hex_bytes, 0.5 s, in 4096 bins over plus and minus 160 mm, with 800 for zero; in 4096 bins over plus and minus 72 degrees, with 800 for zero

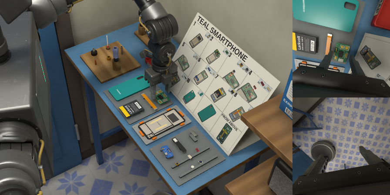R 58 881 295, 0 100 0, 19 0 -98, 110. L 42 1081 1077, 0 100 0, 85 0 53, 52. Base. Camera 1939, -1 72 70, 100 1 0

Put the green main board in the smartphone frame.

80080080080080080000080B7FE8A87EC8047F486D800800800
